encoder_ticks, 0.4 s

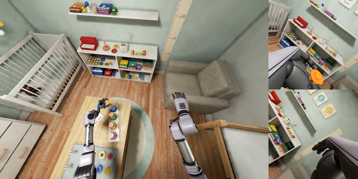R joints -25 12 128 -25 -43 16, 408 -369 1163, 42 -38 -82, 89 2 45, 96, tips 15 -12 123, 26 105 124, 5 106 125, -16 106 122, -40 102 103. L joints 6 7 80 63 -38 18, 566 165 1017, 28 -89 -37, -93 -35 14, 21, tips 14 -21 124, 23 -70 126, 5 -44 70, -11 -41 62, -27 -38 56. Torso joints 784. Base. Camera 224 -13 1800, 48 -9 -87, -19 -98 0
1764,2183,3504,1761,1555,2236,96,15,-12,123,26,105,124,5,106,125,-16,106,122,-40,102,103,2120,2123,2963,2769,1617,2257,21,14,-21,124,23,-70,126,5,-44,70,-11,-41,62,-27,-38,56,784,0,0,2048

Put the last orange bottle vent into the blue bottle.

1764,2184,3505,1762,1555,2236,96,15,-12,123,26,105,124,5,106,125,-16,106,122,-40,102,103,2130,2126,2911,2817,1635,2198,6,15,-25,124,23,-66,125,5,-44,70,-11,-41,62,-27,-38,57,784,0,0,2048
